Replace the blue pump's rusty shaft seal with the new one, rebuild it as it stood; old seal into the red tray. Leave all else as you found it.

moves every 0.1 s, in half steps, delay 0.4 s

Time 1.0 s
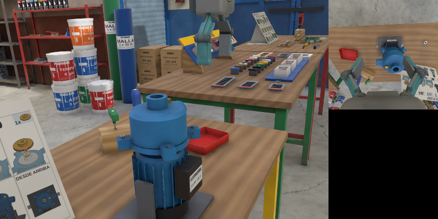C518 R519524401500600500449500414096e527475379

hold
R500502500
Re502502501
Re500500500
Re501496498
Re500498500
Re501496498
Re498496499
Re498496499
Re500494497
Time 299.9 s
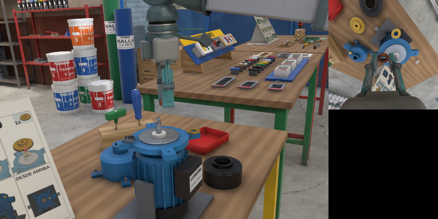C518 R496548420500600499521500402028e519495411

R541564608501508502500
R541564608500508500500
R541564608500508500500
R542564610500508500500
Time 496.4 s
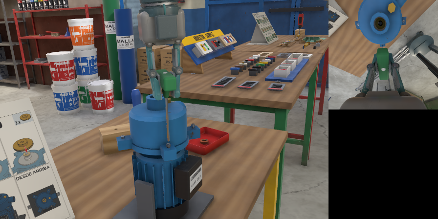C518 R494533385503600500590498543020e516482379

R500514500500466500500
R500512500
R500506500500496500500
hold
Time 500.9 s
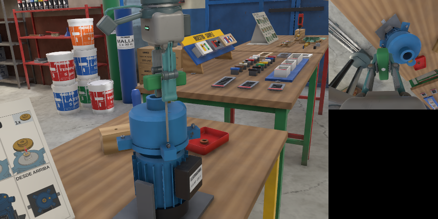C518 R494533385500600503441498581020e518482378

R502500499500350500500
R503500501500350500500
R500498500500350500500
R500498500500350500500
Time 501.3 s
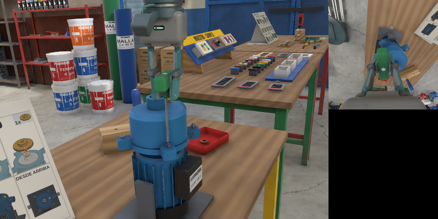C518 R494533384498600502400498506020e519482378

R500500500500350500500
R501500502500350500500
R501500502500348500500
R501500502500348500500
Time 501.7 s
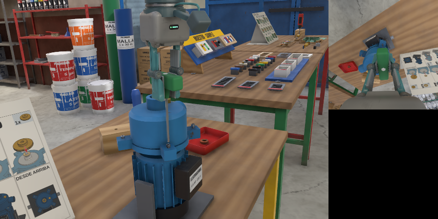C518 R494533384497600499432497427020e520482379

R500500500500350500500
R500500500500350500500
R500500500500350500500
R500500500500350500500
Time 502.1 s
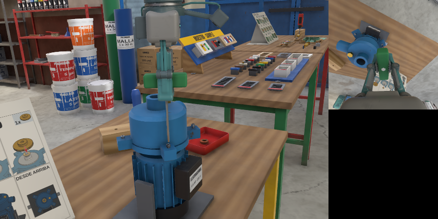C518 R495533385499600497514497401020e519482381

R498498501500350500500
R498498501500348500500
R498500501500348500500
R500502500500350500500
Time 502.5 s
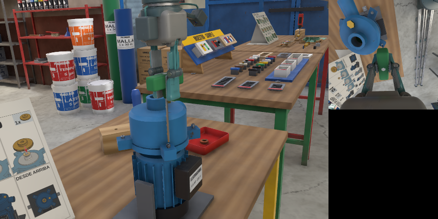C518 R495533385501600497585497448020e517482380

R500504500500354500500
R500504500500370500500
R500506500500392500500
R500510500500430500500
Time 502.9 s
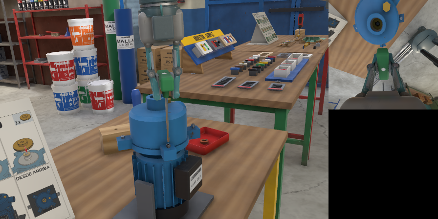C518 R494533385503600499594497533020e516482380

R500514500
hold
hold
hold
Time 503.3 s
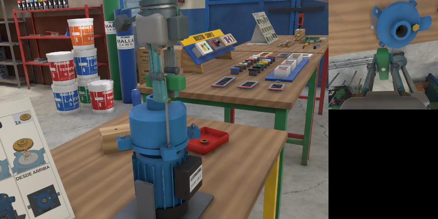C518 R494534385503600502549497587020e516483379

R500504500500500500500
hold
hold
R500504500500534500500
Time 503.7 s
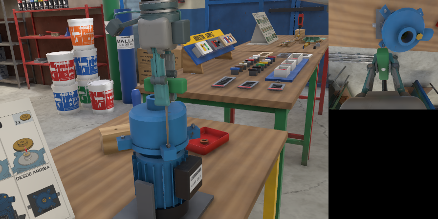C518 R494535385502600502540498592020e517484378

R500504500500572500500
R500504500500610500500
R500504500500632500500
R500504500500644500500
R502504499500650500500
R502504499500652500500
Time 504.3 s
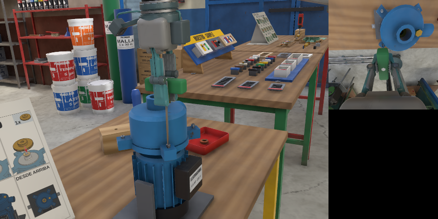C518 R494535385502600501560498580020e517484379

R502504499499654498500
R500504500497652499500
R500504500497652499500
R502504499499652498500
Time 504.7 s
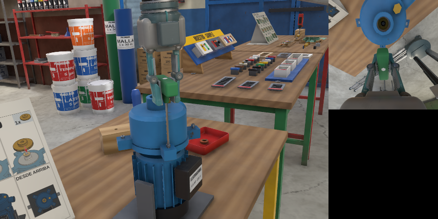C518 R494535385502600499600498510020e517484380

R502504499499654498500
R501504497500654500500
R502504499498652501500
R499504498497652499500
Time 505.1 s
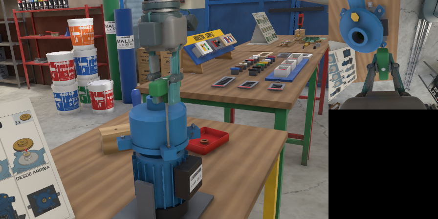C518 R494535385500600498571498429020e518484380

R500504500497652499500
R499504498497654499500
R499504498498654501500
R499504498498652501500
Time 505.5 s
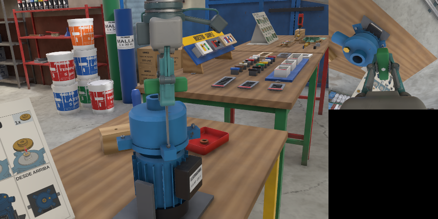C518 R495535385497600499490498401020e520484380

R499504498497652499500
R500504500497652499500
R500504500498652501500
R500504500500652500500
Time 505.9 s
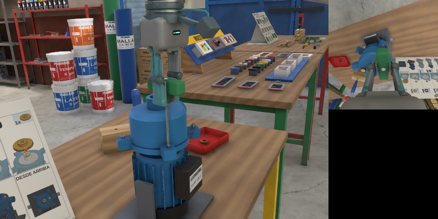C518 R494535385497600501417498445020e520484378

R499504498500652500500
R500504500499654498500
R500504500500650500500
R500504500500638500500
